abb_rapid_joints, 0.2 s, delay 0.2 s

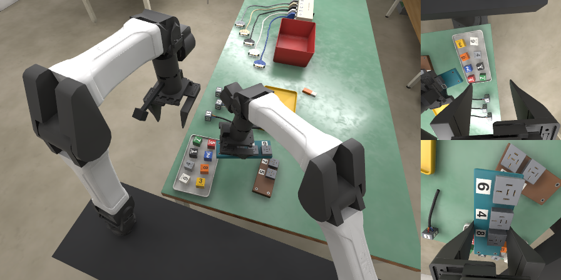R joints 48 51 51 71 83 -63, 400 44 82, -2 15 -99, -94 -35 -4, 62. L joints 7 10 84 85 89 9, 333 259 217, 1 -2 -100, -4 100 -2, 75. Camera 20 24 693, 51 19 -84, 34 -94 0
T_ROB_R: MoveAbsJ [47.6,51.2,51.5,71.5,83.4,-62.8], vmax, fine, tool0;
T_ROB_R: g_MoveTo 61.6;
T_ROB_L: MoveAbsJ [6.7,10.4,83.7,85.3,89.2,8.8], vmax, fine, tool0;
T_ROB_L: g_MoveTo 75.0;

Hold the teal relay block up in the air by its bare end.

T_ROB_R: MoveAbsJ [47.8,49.2,56.0,73.2,82.2,-92.2], vmax, fine, tool0;
T_ROB_R: g_MoveTo 51.6;
